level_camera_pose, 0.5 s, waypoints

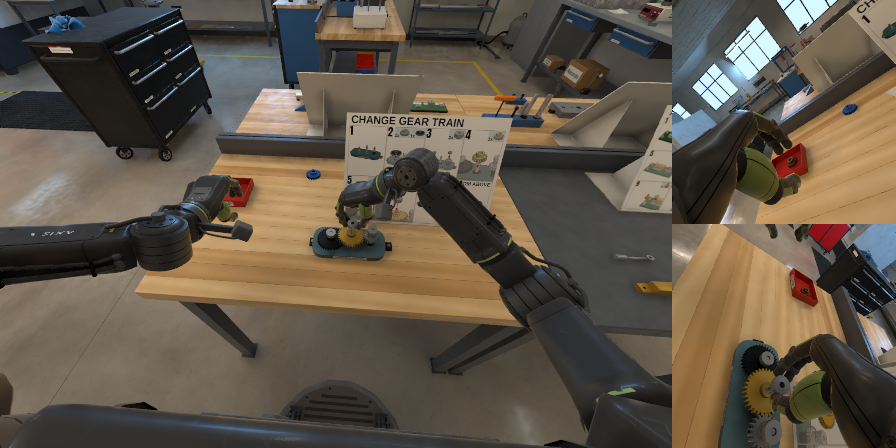R 44 475 399, -1 100 1, -89 -1 46, 19, tips 15 30 124, 24 64 125, 7 64 125, -10 43 56, -22 42 50. L -230 401 392, 0 86 50, 1 50 -86, 34, tips 15 -22 124, 23 -72 126, 6 -72 126, -10 -41 66, -21 -39 59. Base. Head 4 50. Camera 573, 0 77 64, 100 0 0
R511619350499600501411499546019t500500500i500500500m500500500r500500500l500500500 L443600348500586550501550414034t500500500i500500500m500500500r500500500l500500500 B500500500 E500500

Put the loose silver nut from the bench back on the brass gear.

R511621350499600501411499546004t501513496i499493498m500493497r500499501 L442600348500586550501550414034t500501500i501499500m500499500l501500499
